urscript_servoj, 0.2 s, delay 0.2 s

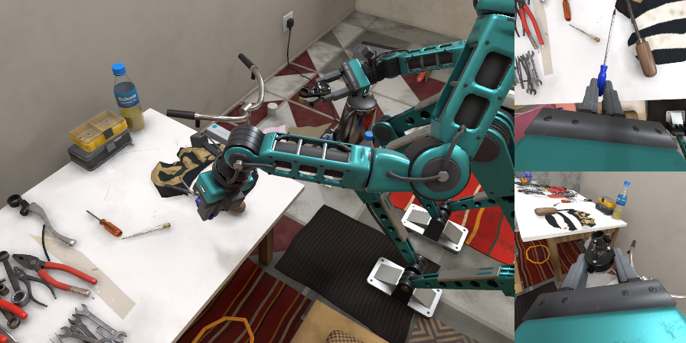R joints -4 0 -13 70 -82 36 -134, 432 -4 100, 62 75 -23, 77 -52 38, 48. L joints -5 32 23 83 33 -68 138, 393 547 137, 37 14 -92, -27 -93 -25, 13. Torso joints 21. Camera 15 894 771, 41 -56 -72, -81 -58 -1
servoj([-0.0664, 0.0011, -0.2293, 1.2251, -1.4264, 0.6349, -2.3438]) # right
rq_move(124) # right
servoj([-0.0810, 0.5639, 0.3990, 1.4527, 0.5708, -1.1942, 2.4114]) # left
rq_move(219) # left
set_torso([0.021])

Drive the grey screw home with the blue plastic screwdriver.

servoj([-0.0680, 0.0023, -0.2304, 1.2298, -1.4273, 0.6340, -2.3407]) # right
rq_move(151) # right
servoj([-0.3191, 0.6338, 0.3498, 1.5668, 0.5556, -0.7889, 2.0144]) # left
rq_move(255) # left
